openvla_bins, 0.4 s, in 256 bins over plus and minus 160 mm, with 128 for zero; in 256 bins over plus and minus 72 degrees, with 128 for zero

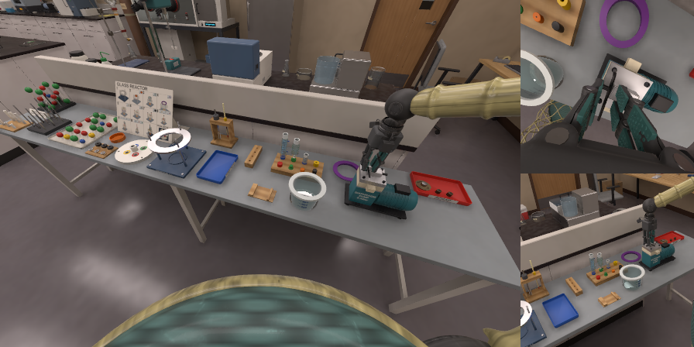R 411 -36 706, 0 70 72, 98 15 -15, 24. Base. Head 0 46. Camera 691, 0 -70 -72

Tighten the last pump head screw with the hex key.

129 130 131 128 128 128 3 128 128 128 128 128
